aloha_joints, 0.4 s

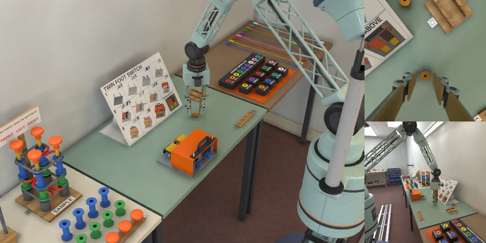R joints 5 45 109 0 26 42, 767 -69 45, 0 0 -100, -73 -69 0, 43. Torso joints 154. Base. Camera -326 1623 1443, 46 -66 -59, -82 -57 1
[0.092, 0.793, 1.895, -0.004, 0.457, 0.727, 0.25, 0.154, 0.000, 0.000, 0.000]

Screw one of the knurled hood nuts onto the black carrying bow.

[0.094, 0.813, 1.898, 0.009, 0.428, 0.735, 0.25, 0.154, 0.000, 0.000, 0.000]
